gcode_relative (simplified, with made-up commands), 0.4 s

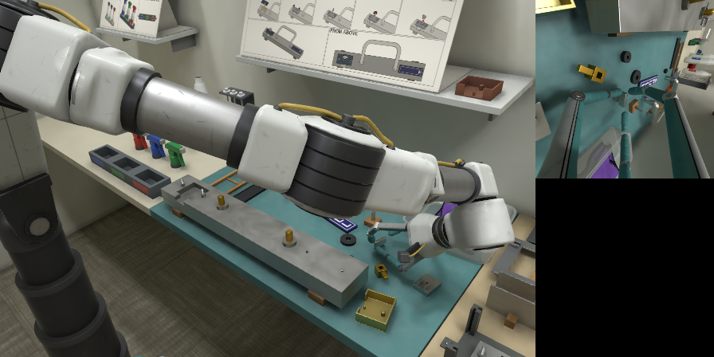R 539 -430 34, 23 73 -65, 54 46 71, 36, tips 0 -13 200, 13 7 200, -39 23 200. Base. Camera -146 -763 672, 61 59 -52, 66 -75 -8

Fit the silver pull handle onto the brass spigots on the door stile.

G91 G1 X-0.1 Y0.2 Z7.5
